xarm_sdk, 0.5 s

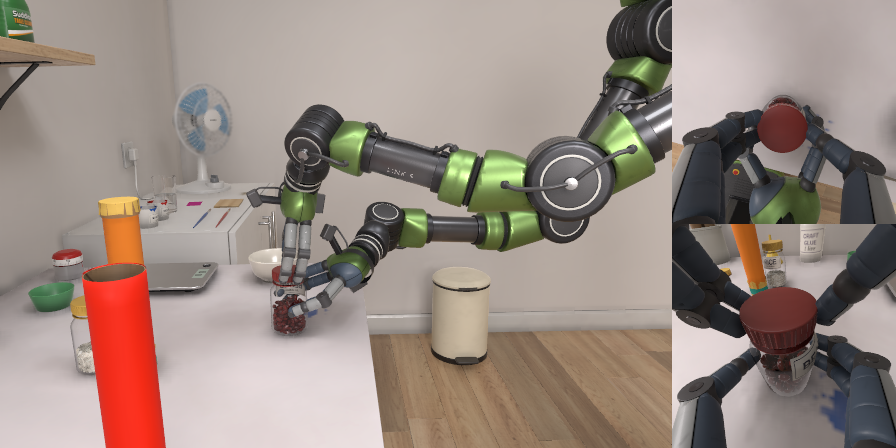R 760 -22 789, 85 31 -43, 34 -94 0, 53, tips 0 -35 145, 12 35 147, -12 36 146. L 762 -24 848, 18 5 -98, 22 -98 -1, 43, tips 0 30 145, 12 -30 146, -12 -30 146. Camera 674 798 1117, 1 -97 -23, -100 0 -2
right.set_servo_cartesian([760.5, -22.5, 789.5, 180.0, -64.8, 20.0])
right.set_gripper_position(359)
right.move_thumb(0.0, -34.6, 144.6)
right.move_index(11.5, 35.3, 146.5)
right.move_middle(-11.5, 36.1, 146.4)
left.set_servo_cartesian([762.2, -24.3, 848.0, -179.5, -10.6, 12.4])
left.set_gripper_position(290)
left.move_thumb(0.0, 29.9, 144.6)
left.move_index(11.5, -30.3, 146.4)
left.move_middle(-11.5, -29.9, 146.1)

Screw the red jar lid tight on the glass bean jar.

right.set_servo_cartesian([760.3, -23.3, 789.5, 180.4, -64.9, 19.7])
right.set_gripper_position(258)
right.move_thumb(0.0, -6.1, 135.8)
right.move_index(11.5, 11.6, 140.7)
right.move_middle(-11.5, 11.4, 140.5)
left.set_servo_cartesian([762.6, -24.2, 848.5, -179.9, -10.3, -25.6])
left.set_gripper_position(189)
left.move_thumb(0.0, 10.4, 139.1)
left.move_index(11.5, -13.9, 142.5)
left.move_middle(-11.5, -13.5, 142.6)
